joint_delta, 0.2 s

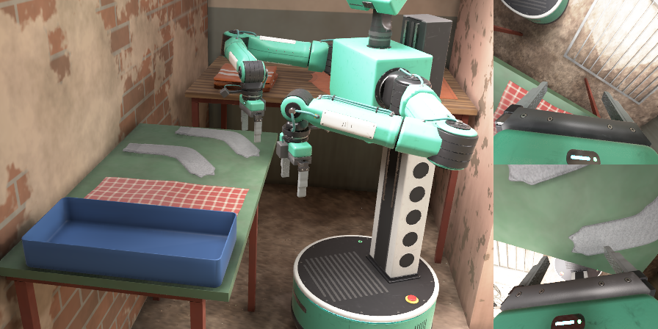R joints 97 24 -92 111 -84 88 83, 487 -22 86, 0 0 -100, 7 -100 0, 110. L joints 92 74 -83 110 94 -98 36, 508 430 116, 0 0 -100, 0 100 0, 110. Torso joints 522. Base. Camera 990 1618 731, -26 -88 -41, -96 28 2

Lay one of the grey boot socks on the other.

R495500496500494496500494 B500500500
